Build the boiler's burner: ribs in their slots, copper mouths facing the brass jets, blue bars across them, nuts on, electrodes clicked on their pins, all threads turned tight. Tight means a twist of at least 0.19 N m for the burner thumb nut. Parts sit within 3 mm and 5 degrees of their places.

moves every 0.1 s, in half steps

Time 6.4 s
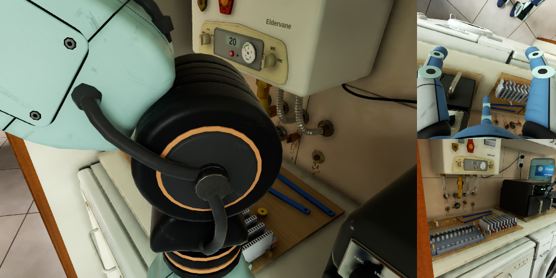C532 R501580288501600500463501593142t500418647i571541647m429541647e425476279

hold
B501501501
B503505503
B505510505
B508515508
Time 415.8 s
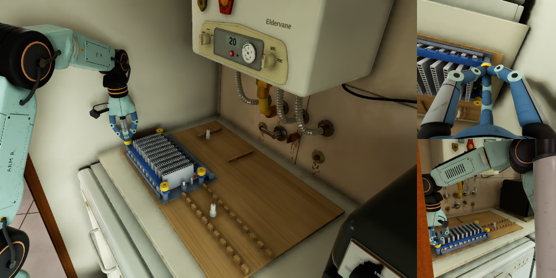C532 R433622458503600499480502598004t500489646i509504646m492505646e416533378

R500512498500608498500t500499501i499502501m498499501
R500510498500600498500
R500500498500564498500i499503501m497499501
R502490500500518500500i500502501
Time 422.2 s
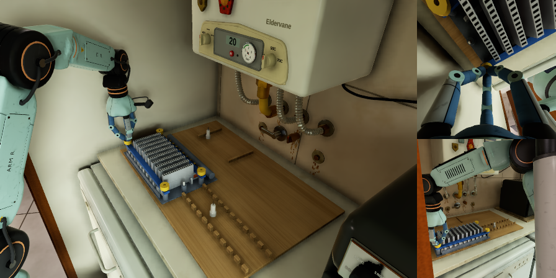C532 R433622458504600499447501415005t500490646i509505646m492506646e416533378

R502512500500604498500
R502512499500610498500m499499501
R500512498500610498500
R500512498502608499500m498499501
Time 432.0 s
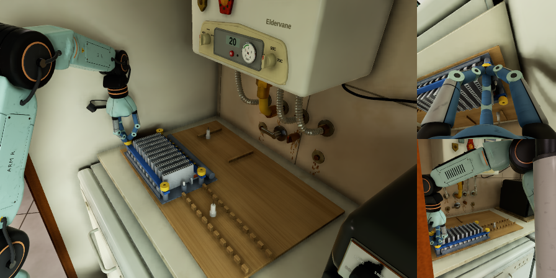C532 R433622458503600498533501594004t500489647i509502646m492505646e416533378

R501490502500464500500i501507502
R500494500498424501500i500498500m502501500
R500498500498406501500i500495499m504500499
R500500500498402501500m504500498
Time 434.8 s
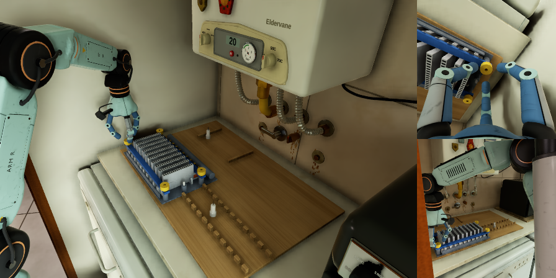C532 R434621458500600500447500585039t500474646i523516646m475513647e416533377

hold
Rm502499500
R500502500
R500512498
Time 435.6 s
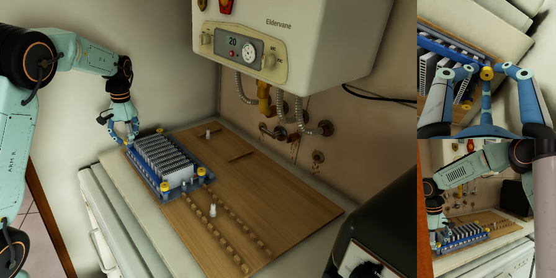C532 R434626458500600500447500585032t500476646i521512646m479512647e417533378

hold
hold
Rt500504500i496497500m504498500
hold
Rt500504500i496498500m504498500
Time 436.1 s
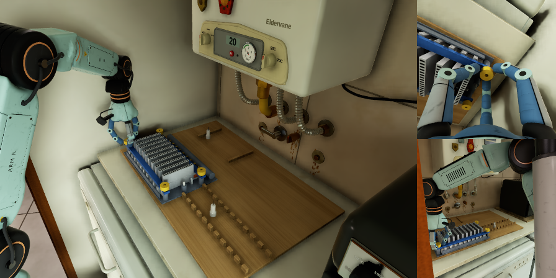C532 R434626458500600500447500585027t500479646i518510647m481511647e417534378

Rt500504500i496498500m504498500
Rt500504500i496498500m504497500
Rt500504500i500500499m500500499
Rt500503498i495497497m505497497
Rt500508496i488493494m512493494
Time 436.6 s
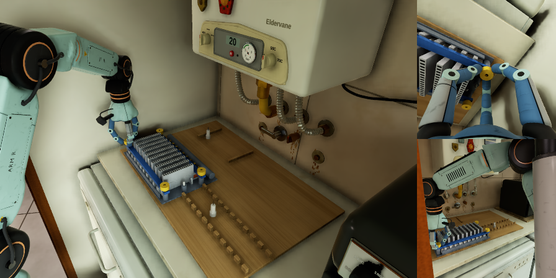C532 R434626458500600500447500585022t500482646i516509646m483510646e417534378

Rt500512493i482490490m518490490
Rt500513494i482490490m518490490
R500500500500504500500t500512494
R500500500500522500500
R500500500500542500500i482492490
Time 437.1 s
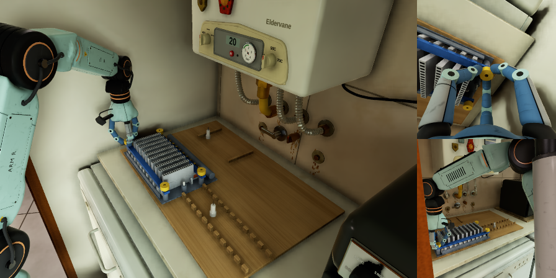C532 R434626458500600500454500589019t500483646i516507646m485510646e417534378

R500498500500550500500m517489490
R500498500500548500500
R500500500500544500500i481495490m515487490
R500500498500540500500
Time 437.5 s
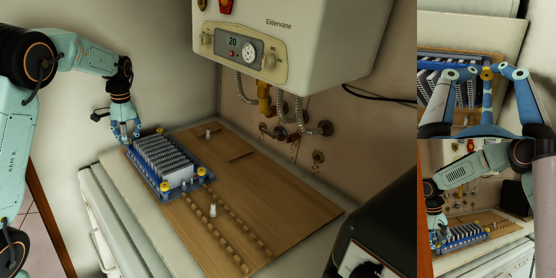C532 R434626458500600500487500599019t500483646i517506646m486511646e417534378

R499498498500534500500
R498498500500530500500i479496491m514486491
R500500500500526500500
R500500500500524500500i479496490m513484490
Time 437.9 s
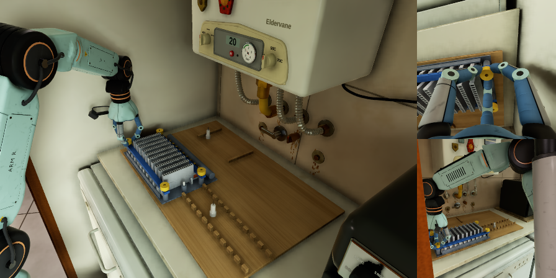C532 R434626458500600500510500600019t500483646i517507646m487512646e417534378

R498500500500522500500
R499500498500520500500i478497490m512483491
R499498498500518500500
R500498500500514500500
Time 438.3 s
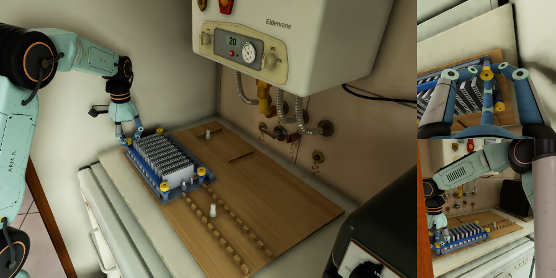C532 R434626458500600500524500597019t500483646i516507646m487512646e417533378

R500500500500512500500m512481490
R499500498500510500500t500509496i484497493m511490493
R499500498500506500500t500503499i494499498m503495498
Rt500499500i501500500m499500500
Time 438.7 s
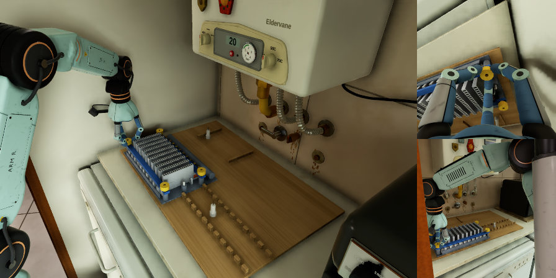C532 R434626458500600501530499595020t500483646i516508646m487513646e417533378

R500500500498502500500t500497500i503502500m497501500
R500500500t500495500i504503500m495501500
Rt500494500i504504500m493500500
Rm494499500
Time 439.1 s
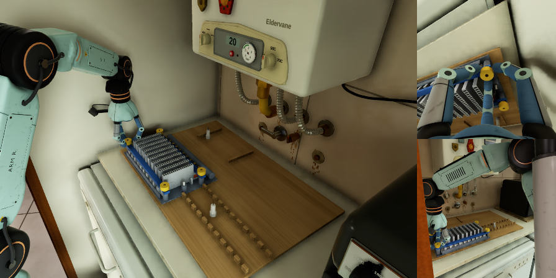C532 R434626458500600500531500595028t500478646i520510646m483514646e417534378

hold
hold
Rm500499500
Rt500500501
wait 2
R500500500500468500500
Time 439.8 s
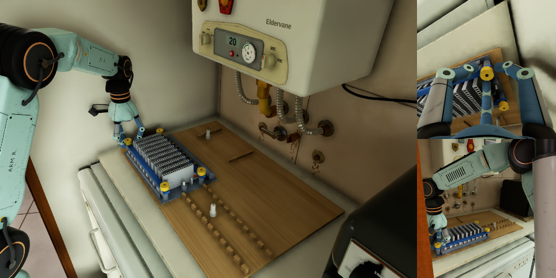C532 R434626458500600500531500595034t500475647i522512647m479513646e417534378

R500500500502436500500
R500500500502422500500
R500500500500422500500
R500500500500422500500
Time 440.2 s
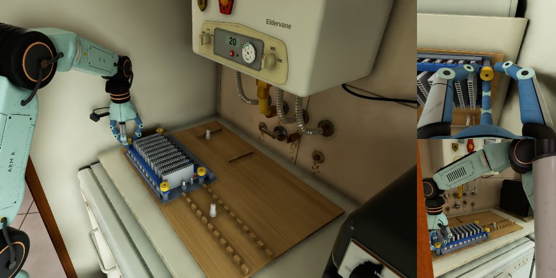C532 R434626458500600500480500598034t500475647i522512647m479512646e417533378

R500500500500428500500
R500500500500456500500
hold
hold
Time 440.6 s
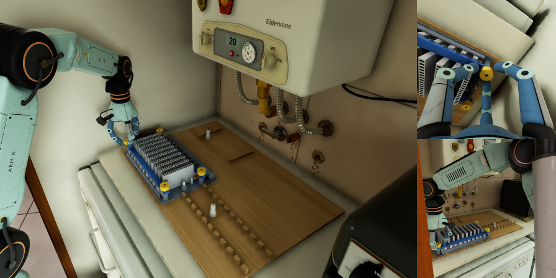C532 R434626458500600500447500585034t500475647i522512647m479512646e417533378

hold
Rt500506500i496498500m503498501
hold
Rt500506500i495498500m504498500
Rt500506500i495498500m505497500
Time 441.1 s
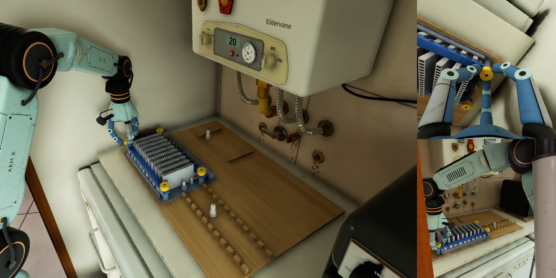C532 R434626458500600500448500585027t500480647i519511647m481511647e417533378

Rt500501500i496498500m505497500
Ri496497500m501499499
Rt500506498i496497498m505497497
R500500500t500512495i490494494m512493493
Rt500513494i488493493m514492493
hold
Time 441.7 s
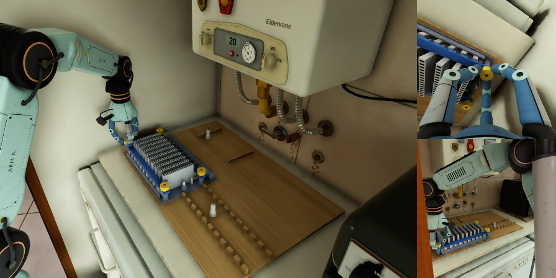C532 R434626458500600500448500585020t500483647i515509646m484510647e417534378

R500498500500512500500
R500498500500534500500
R500498500500548500500t500511495m513491493
R498498500500548500500
